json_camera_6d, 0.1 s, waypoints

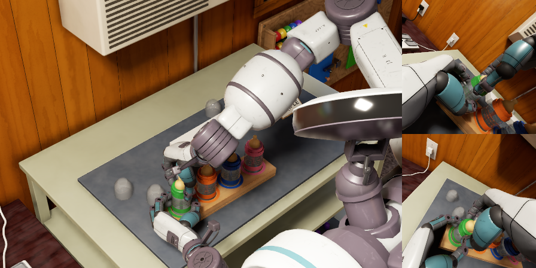R -53 132 1597, -2 77 64, -52 -56 65, 43, tips 20 22 153, 30 86 154, 5 85 154. L -53 175 1622, 18 -46 87, 98 13 -14, 44, tips 21 -25 153, 30 -89 154, 6 -90 155. Base. Camera 1269, 1 -76 -66
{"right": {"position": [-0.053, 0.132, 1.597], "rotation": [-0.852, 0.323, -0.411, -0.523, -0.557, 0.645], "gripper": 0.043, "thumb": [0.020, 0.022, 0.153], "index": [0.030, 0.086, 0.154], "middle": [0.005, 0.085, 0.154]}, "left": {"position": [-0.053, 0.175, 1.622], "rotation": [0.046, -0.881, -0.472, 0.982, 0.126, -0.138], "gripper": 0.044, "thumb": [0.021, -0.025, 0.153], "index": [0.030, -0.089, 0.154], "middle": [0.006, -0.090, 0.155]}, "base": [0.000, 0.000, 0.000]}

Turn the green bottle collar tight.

{"right": {"position": [-0.053, 0.133, 1.597], "rotation": [-1.000, -0.013, -0.008, 0.002, -0.652, 0.758], "gripper": 0.029, "thumb": [0.025, 0.056, 0.145], "index": [0.030, 0.065, 0.148], "middle": [0.006, 0.074, 0.150]}, "left": {"position": [-0.052, 0.175, 1.621], "rotation": [0.045, -0.881, -0.471, 0.982, 0.125, -0.139], "gripper": 0.030, "thumb": [0.025, -0.058, 0.144], "index": [0.029, -0.067, 0.149], "middle": [0.006, -0.078, 0.151]}, "base": [0.000, 0.000, 0.000]}
